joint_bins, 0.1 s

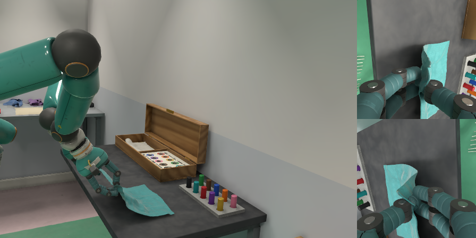R joints 123 64 -128 138 -142 61 124, 445 -204 105, 59 -5 -81, -80 8 -59, 0, tips 0 -3 146, 12 4 147, -12 5 147. L joints 120 27 -108 119 -125 73 129, 442 -21 102, 62 -1 -79, 79 -1 62, 0, tips 0 7 146, 12 -3 147, -12 -2 147. Torso joints 460. Base. Camera 149 -1077 508, 49 85 -19, 87 -49 6

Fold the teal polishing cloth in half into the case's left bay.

129 129 128 128 128 128 128 0 128 128 128 128 128 128 128 128 128 128 128 128 128 128 128 128 0 128 128 128 128 128 128 128 128 128 128 128 128 128
